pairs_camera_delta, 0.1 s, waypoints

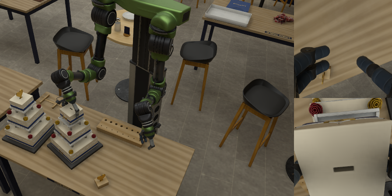R -459 79 1716, -7 75 65, -74 -48 47, 95, tips 0 -55 146, 12 56 147, -12 56 147. L -2 263 1613, -8 75 66, 53 59 -61, 38, tips 0 28 145, 12 -27 146, -12 -27 147. Base. Camera 2293, 7 -75 -66

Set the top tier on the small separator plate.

R: position x=-11 y=+3 z=+8 rotation rx=+0.2 ry=-0.1 rz=+0.3 grip=-15 thumb thumb_x=+0 thumb_y=+17 thumb_z=+1 index index_x=+0 index_y=-14 index_z=+1 middle middle_x=+0 middle_y=-14 middle_z=+1 | L: position x=+1 y=+1 z=+0 rotation rx=-0.1 ry=+0.2 rz=+0.2 grip=+1 thumb thumb_x=+0 thumb_y=+0 thumb_z=+0 index index_x=+0 index_y=-1 index_z=+0 middle middle_x=+0 middle_y=+0 middle_z=+0 | base forward=+0 left=+0 turn_left=+0.0
